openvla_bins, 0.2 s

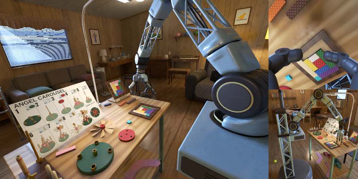R 40 36 999, -5 93 35, 98 -1 18, 40, tips 0 -33 158, 30 124 157, 0 30 160, -30 125 157. Base. Camera 493, -7 -94 -35

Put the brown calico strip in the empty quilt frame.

117 132 147 120 161 139 67 128 128 128 128 127 128 128 128 128 128 128 128 128 128 128
